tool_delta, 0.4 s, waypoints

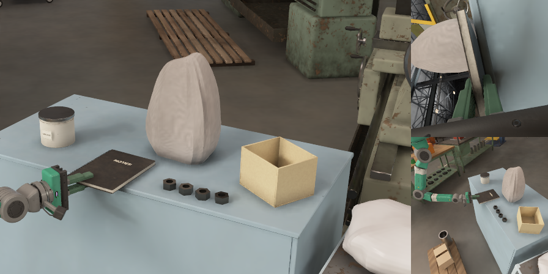R -286 807 1543, 75 2 67, -1 100 -2, 13. Base. Camera 1737, 1 40 92, 100 -3 0

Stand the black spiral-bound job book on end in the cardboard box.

R532443486478498490487
